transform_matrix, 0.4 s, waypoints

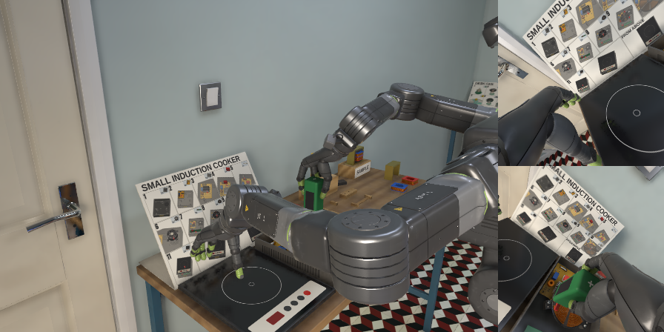R 412 177 238, 0 3 -100, 100 7 0, 36, tips 15 20 124, 24 71 125, 6 71 125, -10 43 56, -22 42 51. L 453 471 134, 0 0 -100, -100 -1 0, 96, tips 15 12 123, 21 -106 124, 4 -106 125, -13 -107 122, -28 -104 102. Base. Camera -135 940 627, 69 -65 -32, -69 -72 -2
right matrix: -0.073 0.997 -0.005 0.412 0.997 0.073 0.028 0.177 0.028 -0.002 -1.000 0.238; gripper: 0.036; thumb: 0.015 0.020 0.124; index: 0.024 0.071 0.125; middle: 0.006 0.071 0.125; ring: -0.010 0.043 0.056; little: -0.022 0.042 0.051
left matrix: 0.008 -1.000 0.004 0.453 -1.000 -0.008 0.000 0.471 0.000 -0.004 -1.000 0.134; gripper: 0.096; thumb: 0.015 0.012 0.123; index: 0.021 -0.106 0.124; middle: 0.004 -0.106 0.125; ring: -0.013 -0.107 0.122; little: -0.028 -0.104 0.102
base: 0.000 0.000 0.000

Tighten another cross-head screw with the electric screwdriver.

right matrix: -0.073 0.997 -0.004 0.411 0.997 0.073 0.028 0.178 0.029 -0.002 -1.000 0.236; gripper: 0.021; thumb: 0.018 0.055 0.113; index: 0.022 0.052 0.120; middle: 0.005 0.054 0.119
left matrix: 0.000 -1.000 -0.001 0.454 -1.000 0.000 0.000 0.470 0.000 0.001 -1.000 0.134
